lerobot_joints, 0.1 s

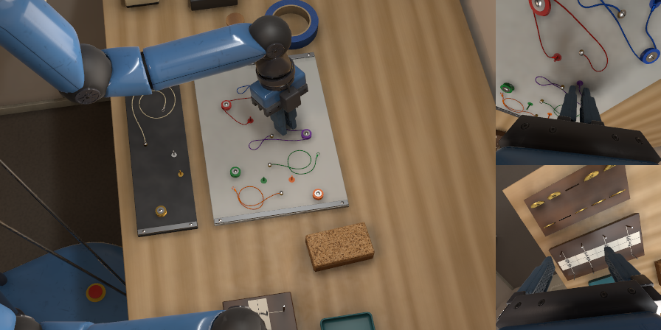R joints -4 8 100 0 -109 4, 482 -188 93, 0 0 -100, 0 100 0, 94. L joints 19 12 81 12 -89 -69, 521 321 19, 14 -17 -97, 76 64 0, 13. Torso joints 727. Base. Camera 538 -501 1372, -5 47 -88, 100 7 -2
{"right_j1.pos": -4.0, "right_j2.pos": 8.4, "right_j3.pos": 100.3, "right_j4.pos": 0.0, "right_j5.pos": -108.7, "right_j6.pos": 4.1, "right_grip.pos": 100, "left_j1.pos": 19.4, "left_j2.pos": 12.5, "left_j3.pos": 80.6, "left_j4.pos": 12.2, "left_j5.pos": -88.6, "left_j6.pos": -69.0, "left_grip.pos": 13, "t1.pos": 726.7, "forward.pos": 0.0, "left.pos": 0.0, "turn_left.pos": 0.0}

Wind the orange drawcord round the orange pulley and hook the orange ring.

{"right_j1.pos": -4.0, "right_j2.pos": 8.4, "right_j3.pos": 100.3, "right_j4.pos": 0.0, "right_j5.pos": -108.7, "right_j6.pos": 4.1, "right_grip.pos": 100, "left_j1.pos": 19.2, "left_j2.pos": 12.2, "left_j3.pos": 83.1, "left_j4.pos": 12.1, "left_j5.pos": -90.7, "left_j6.pos": -68.4, "left_grip.pos": 13, "t1.pos": 726.7, "forward.pos": 0.0, "left.pos": 0.0, "turn_left.pos": 0.0}
